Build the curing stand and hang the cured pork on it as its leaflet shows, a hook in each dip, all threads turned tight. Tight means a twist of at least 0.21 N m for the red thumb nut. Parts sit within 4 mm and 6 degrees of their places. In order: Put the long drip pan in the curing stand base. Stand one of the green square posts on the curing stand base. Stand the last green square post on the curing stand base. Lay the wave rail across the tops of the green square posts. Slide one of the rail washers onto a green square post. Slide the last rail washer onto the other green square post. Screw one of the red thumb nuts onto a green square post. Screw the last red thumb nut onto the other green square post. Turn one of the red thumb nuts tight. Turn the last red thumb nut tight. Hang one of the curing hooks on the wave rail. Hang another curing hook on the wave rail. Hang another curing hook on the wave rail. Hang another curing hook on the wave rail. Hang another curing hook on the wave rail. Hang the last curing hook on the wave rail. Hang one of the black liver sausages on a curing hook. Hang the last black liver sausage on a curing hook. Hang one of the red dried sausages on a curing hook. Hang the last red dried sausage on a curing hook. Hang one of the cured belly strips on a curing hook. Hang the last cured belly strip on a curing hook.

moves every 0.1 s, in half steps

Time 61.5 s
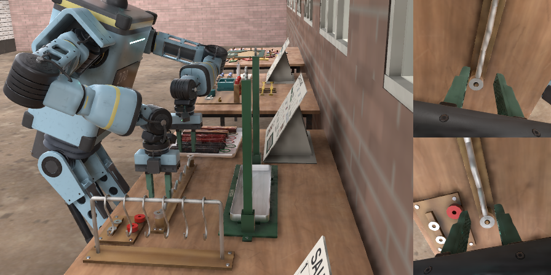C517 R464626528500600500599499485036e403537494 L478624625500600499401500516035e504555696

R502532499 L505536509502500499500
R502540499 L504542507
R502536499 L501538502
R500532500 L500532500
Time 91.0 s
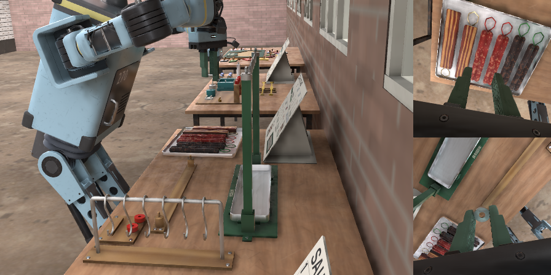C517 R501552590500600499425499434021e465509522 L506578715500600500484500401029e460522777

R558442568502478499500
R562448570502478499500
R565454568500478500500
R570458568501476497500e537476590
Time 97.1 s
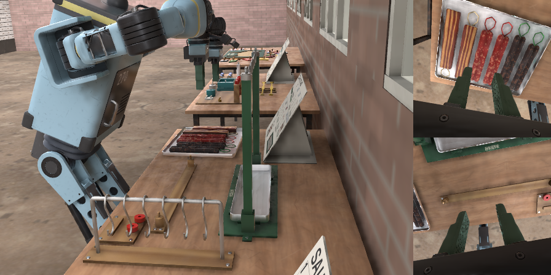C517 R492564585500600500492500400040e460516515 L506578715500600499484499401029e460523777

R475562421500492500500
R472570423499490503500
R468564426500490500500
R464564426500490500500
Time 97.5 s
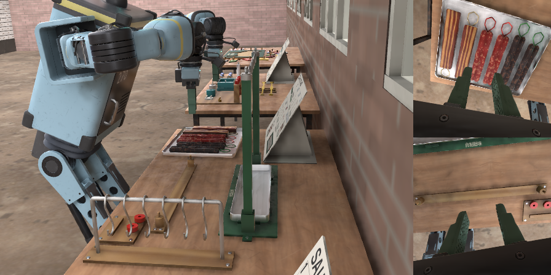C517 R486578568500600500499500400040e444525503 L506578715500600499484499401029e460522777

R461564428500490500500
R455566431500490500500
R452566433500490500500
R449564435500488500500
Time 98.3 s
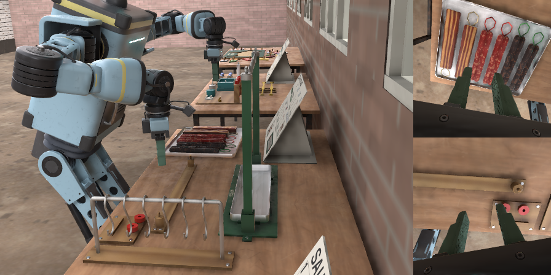C517 R463606540500600500515500401040e404532494 L506578715500600499484499401029e460522777

R438562444500490500500
R444566450500490500500
R456574459500492500500
R469574472500494500500
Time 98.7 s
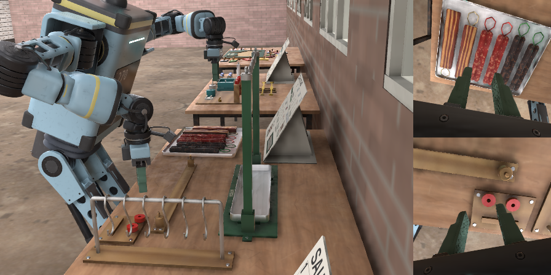C517 R451621529500600500523500403040e391531495 L506577715500600499484499401029e460522777

R483564484
R494546494
R499522498
hold
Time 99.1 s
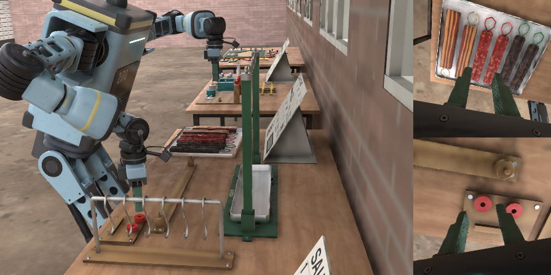C517 R448631527500600500524500403040e394532494 L506578715500600500484500401029e460522777

hold
R500516500
R502532499499500498500
R502536499
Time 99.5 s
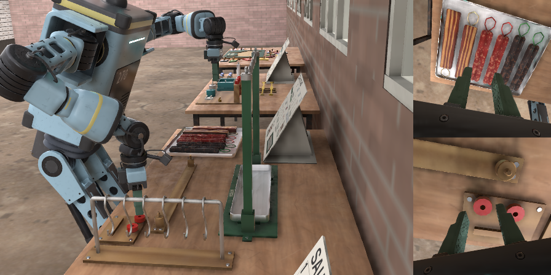C517 R449634527501600500524499403040e396533494 L506578715500600500484500401029e460522777

R500530500
R499526498
R500522500
R500512500
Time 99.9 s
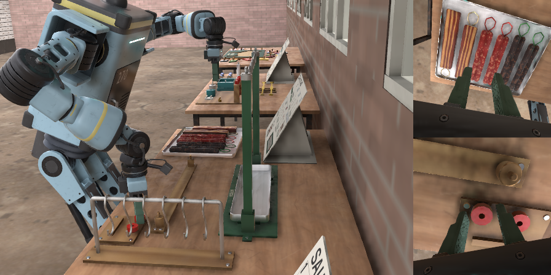C517 R449640527501600499524499403040e399536494 L506578715500600500484500401029e460522777

hold
hold
R500500500500498500460
hold
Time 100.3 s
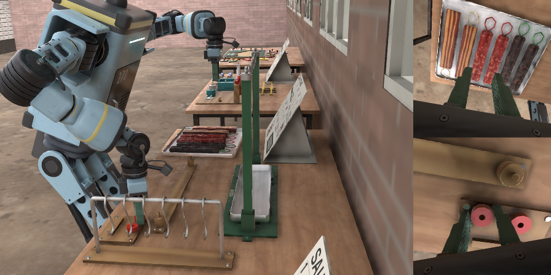C517 R449641527501600499525499403028e400536494 L506578715500600500484500401029e460522777

hold
hold
R500496500
R501480502
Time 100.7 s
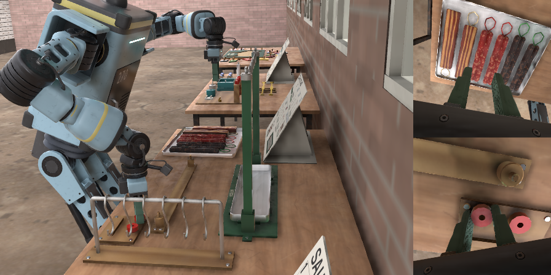C517 R449640527501600499525499403027e399536494 L506578715500600500484500401029e460522777

R503460505
R511446514
R518442522500498500500
R523450526
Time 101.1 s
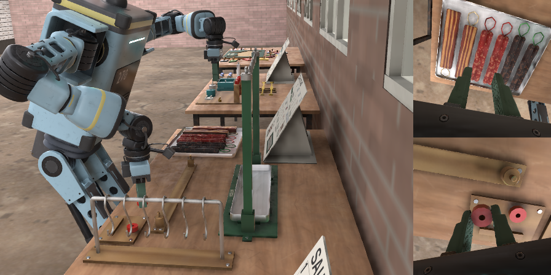C517 R451629530501600499525499403027e396533494 L506578715500600500484500401029e460522777

R522464524501498502500
R514482515
hold
hold
hold
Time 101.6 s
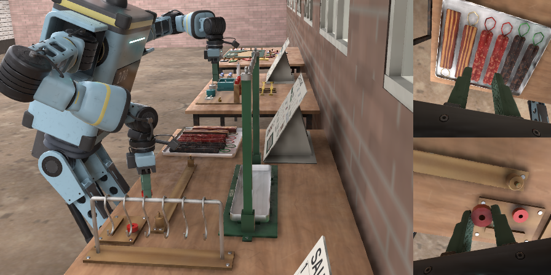C517 R454625533500600500526500403027e398533494 L506578715500600500484500401029e460522777

R515482517500498500500
R530462533
R544446548498496501500
R550436558498494501500
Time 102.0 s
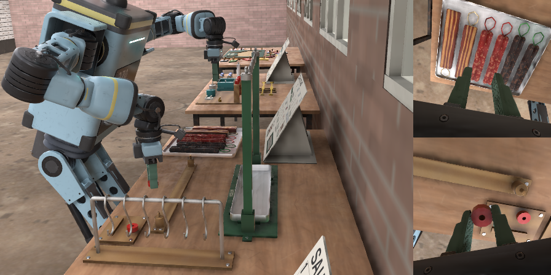C517 R460618539501600500527499404027e404535494 L506578715500600500484500401029e460522777

R553430564500494500500
R553428564500494500500
R552426562500494500500
R549426561500494500500e586490518
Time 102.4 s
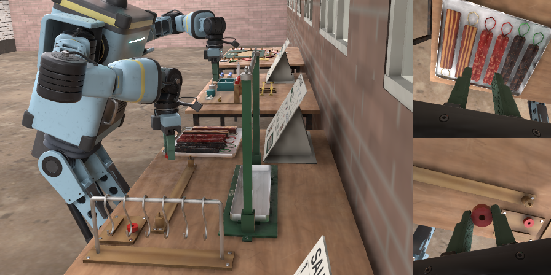C517 R471602553501600499531499405027e421536495 L506578715500600500484500401029e460522777

R549424561e590482524
R548424562500496500500e589478530
R545422562500494500500
R544420560500494500500
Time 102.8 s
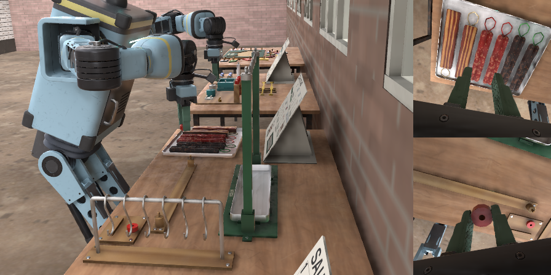C517 R482585566501600499535499406027e440531501 L506577715500600500484500401029e460522777

R541422559501496502500
R541420559500496500500
R541418559500496500500
R542418561500496500500e564454555
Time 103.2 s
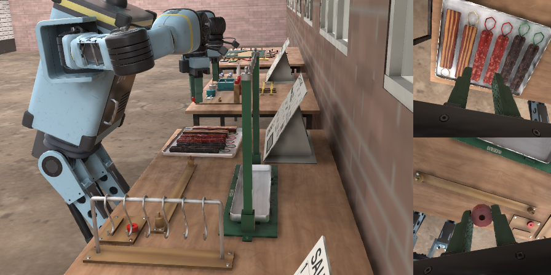C517 R490570578500600500537499407027e456524511 L506578715500600500484500401029e460522777

R542418561500494500500e557446559
R540418562
R542418561500496500500e544438567
R545426562500496500500e535436565
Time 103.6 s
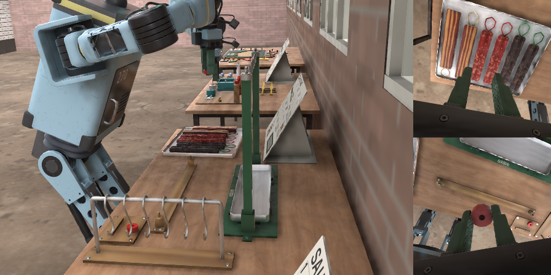C517 R500550593500600500541500409027e468512525 L506578715500600500484500401029e460521777

R551430565501494497500e534440571
R556440569502494499500e528440579
R565444571502494499500e527448587
R572458571499492498500e531466596
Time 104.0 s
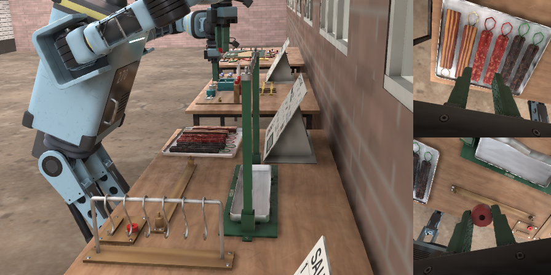C517 R511537605500600500544500410027e475499542 L506577715500600500484500401029e460522777

R577472572499492498500e532484602
R582476572501492497500e527492605
R581490563502494499500e523500606
R578498555502494499500e514504604
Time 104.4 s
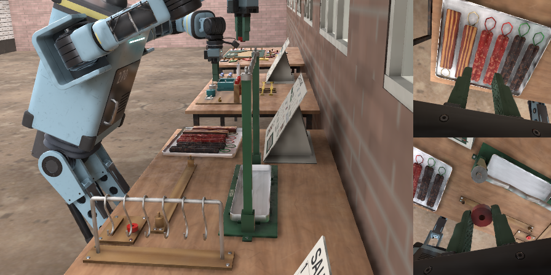C517 R529531622499600500550501413027e481497565 L506578715500600500484500401029e460522777

R570508537501496497500
R559520516
R538520500
R517510497
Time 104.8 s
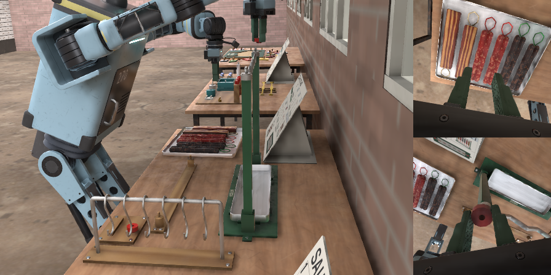C517 R541533626499600500551500414027e483499580 L506578715500600500484500401029e460522777

hold
hold
hold
hold
hold
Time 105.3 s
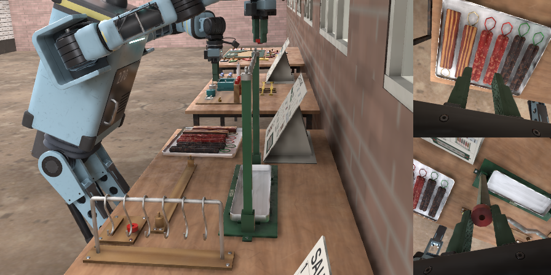C517 R542534626500600500551500414027e483500580 L506578715500600499484499401029e460522777

R499502498
hold
hold
hold
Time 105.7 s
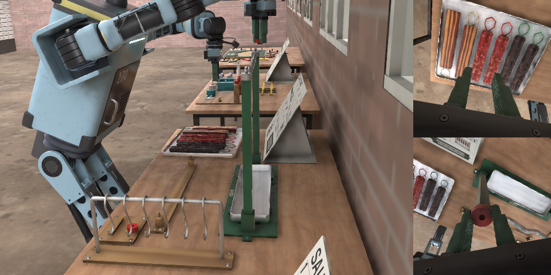C517 R542534626500600500551500414027e484500579 L506578715500600500484500401029e460522777

R492502495
R484504493
R481504493
R484502493
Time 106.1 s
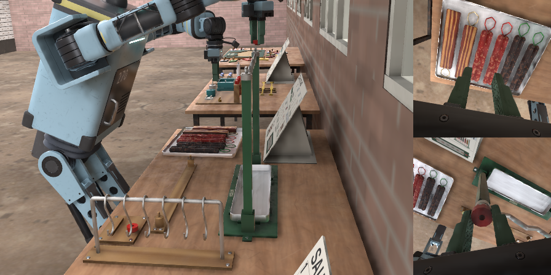C517 R540535625500600500551500414027e484500575 L506578715500600499484499401029e460522777

R491504496
R499508498
R500508500
R500506500
